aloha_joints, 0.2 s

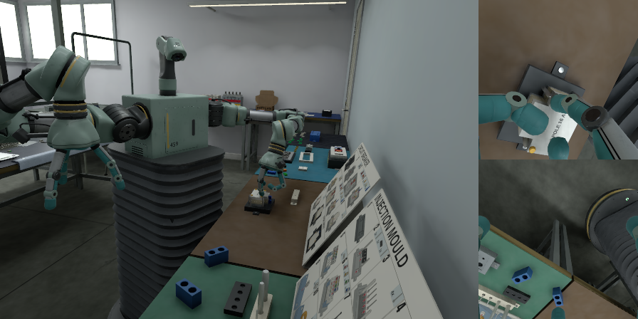R joints 155 86 -126 114 -136 150 29, 312 -477 242, 0 0 -100, -49 87 0, 142, tips 0 -82 147, 71 41 147, -71 41 147. L joints 83 52 -87 128 -110 83 -49, 374 137 72, -5 -37 -93, -14 -91 38, 9, tips 0 -1 147, 16 -9 108, -16 -9 108. Torso joints 316. Base. Camera 957 -755 485, -59 76 -26, 78 62 4
[1.451, 0.916, -1.522, 2.233, -1.920, 1.447, -0.855, 0.07, 0.000, -0.001, 0.147, 0.016, -0.009, 0.108, -0.016, -0.009, 0.108, 2.698, 1.495, -2.204, 1.996, -2.370, 2.619, 0.514, 1.00, 0.000, -0.082, 0.147, 0.071, 0.041, 0.147, -0.071, 0.041, 0.147, 0.316, 0.000, 0.000, 0.000]

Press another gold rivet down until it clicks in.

[1.416, 0.912, -1.541, 2.218, -1.947, 1.424, -0.858, 0.06, 0.000, 0.000, 0.147, 0.016, -0.010, 0.108, -0.016, -0.009, 0.108, 2.689, 1.489, -2.203, 1.990, -2.358, 2.604, 0.524, 1.00, 0.000, -0.082, 0.147, 0.071, 0.041, 0.147, -0.071, 0.041, 0.147, 0.316, 0.000, 0.000, 0.000]
